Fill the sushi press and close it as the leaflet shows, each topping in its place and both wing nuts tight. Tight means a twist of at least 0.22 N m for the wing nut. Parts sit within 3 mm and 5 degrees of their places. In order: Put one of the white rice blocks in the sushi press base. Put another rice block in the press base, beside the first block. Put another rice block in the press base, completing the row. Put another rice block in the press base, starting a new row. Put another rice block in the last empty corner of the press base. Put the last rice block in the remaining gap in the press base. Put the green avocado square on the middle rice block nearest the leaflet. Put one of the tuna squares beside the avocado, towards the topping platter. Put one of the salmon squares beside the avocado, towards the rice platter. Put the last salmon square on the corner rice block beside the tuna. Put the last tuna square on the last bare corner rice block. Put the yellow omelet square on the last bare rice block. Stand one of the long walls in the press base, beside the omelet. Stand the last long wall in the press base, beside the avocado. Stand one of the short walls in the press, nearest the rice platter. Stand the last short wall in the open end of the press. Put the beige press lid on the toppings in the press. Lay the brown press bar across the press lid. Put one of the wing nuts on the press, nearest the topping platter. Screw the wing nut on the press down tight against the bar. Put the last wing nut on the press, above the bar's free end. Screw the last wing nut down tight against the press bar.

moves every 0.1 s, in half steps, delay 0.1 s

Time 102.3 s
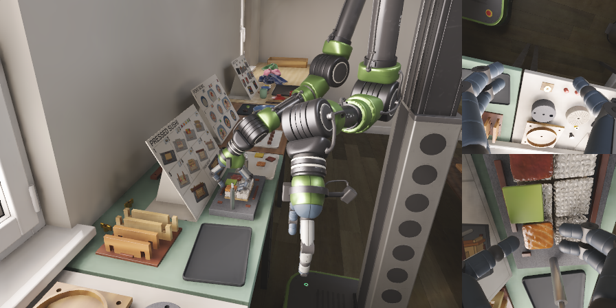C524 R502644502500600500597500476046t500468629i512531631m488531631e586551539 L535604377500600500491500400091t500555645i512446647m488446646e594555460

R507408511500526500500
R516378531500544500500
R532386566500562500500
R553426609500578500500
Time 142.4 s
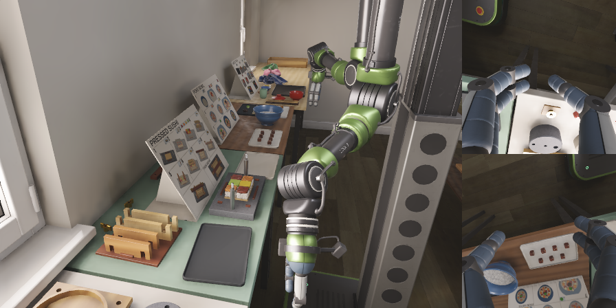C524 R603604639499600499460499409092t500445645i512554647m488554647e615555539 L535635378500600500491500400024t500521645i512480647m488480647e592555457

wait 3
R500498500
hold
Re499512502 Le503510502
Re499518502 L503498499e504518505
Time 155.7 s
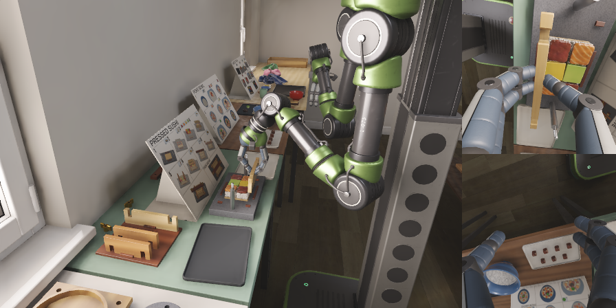C524 R603604639500600500459500409092t500445645i512554647m488554647e609610565 L521628505504600499403504523006t500512645i512489647m488489647e587610443

hold
L501504498
hold
hold
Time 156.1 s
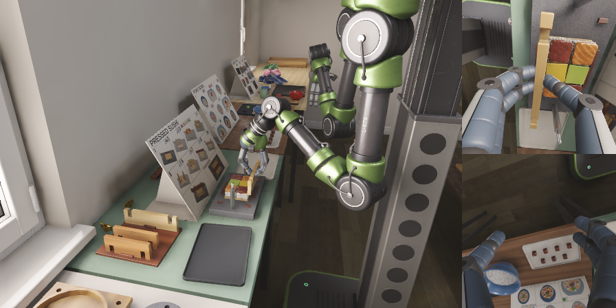C524 R603604639500600500459500409092t500445645i512554647m488554647e609610565 L521630505504600499403504524006t500512645i512489647m488489647e588610442

hold
hold
hold
L502498497
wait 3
L501510498503498499500
L501522498504496498500
L499532497
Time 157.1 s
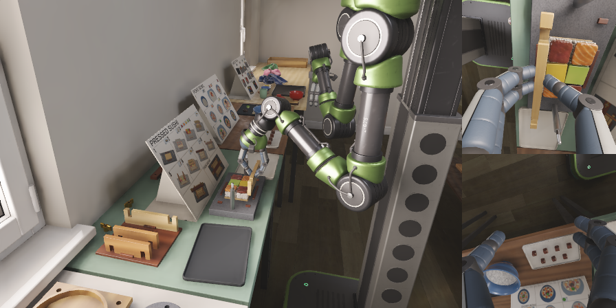C524 R603604639500600500459500409092t500445645i512554647m488554647e609610565 L521631505504600499403504523006t500512645i512489647m488489647e588610442

L499534497505498499500
L497530498
L497524498505500499500
hold
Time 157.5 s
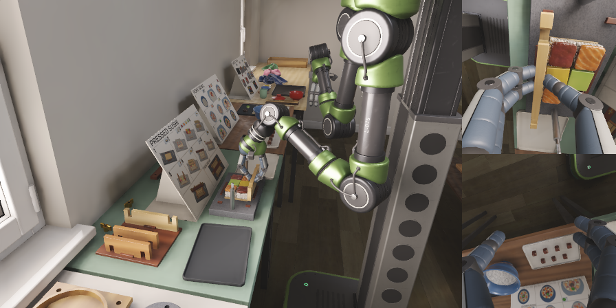C524 R603604639500600500459500409092t500445645i512554647m488554647e609610565 L521636505505600502403504522006t500512645i512489647m488489647e590610440

hold
L501502498
hold
hold
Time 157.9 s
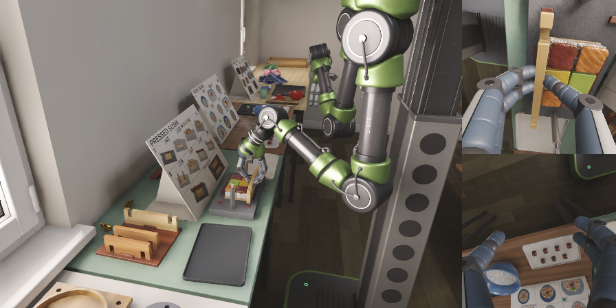C524 R603604639500600500459500409092t500445645i512554647m488554647e609610565 L521637505505600503403505522006t500512645i512489647m488489647e591610440

hold
L502500501
L502502501
L502504501
L502506501
L501506498
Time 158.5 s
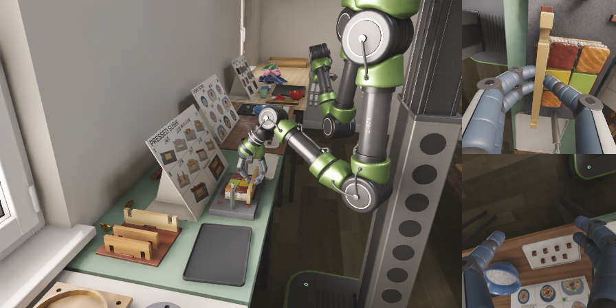C524 R603604639500600500459500409092t500445645i512554647m488554647e609610565 L521638505505600503403505522006t500512645i512489647m488489647e591610440

L500506496
L501504494502500501500
L501504494
L500502496499500502500
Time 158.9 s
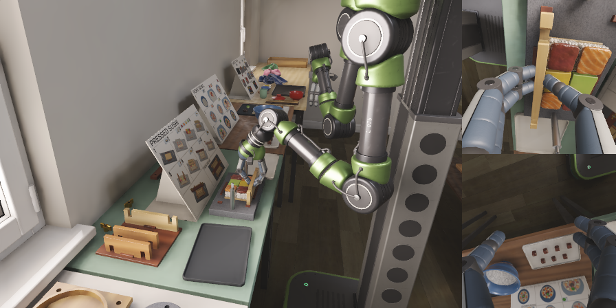C524 R603604639500600500459500409092t500445645i512554647m488554647e609610565 L521639505505600503403504522006t500512645i512489647m488489647e591610439

L501502498
L502502501496500502500
L502502501495500501500
L502502501
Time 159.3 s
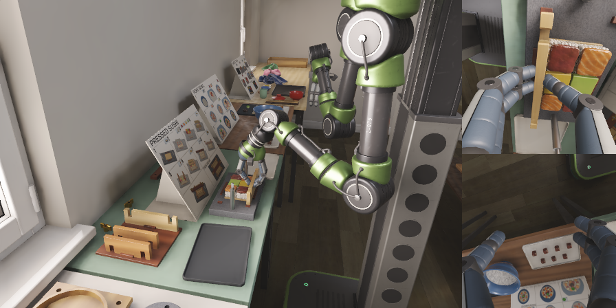C524 R603604639500600500459500409092t500445645i512554647m488554647e609610565 L521639505504600501403504522006t500512645i512489647m488489647e591610439

hold
hold
hold
Lt500487495i500512495m500512495
Lt500496498i500504498m500504498
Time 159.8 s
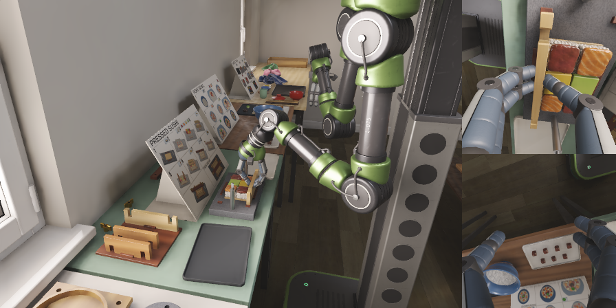C524 R603604639500600500459500409092t500445645i512554647m488554647e609610565 L521640505504600500403504522006t500512645i512489647m488489647e590610440

Lt500501500i500499500m500499500
Lt500502500i500498500m500498500
Lt500503500i500497500m500497500
Lt500504500i500496500m500496500
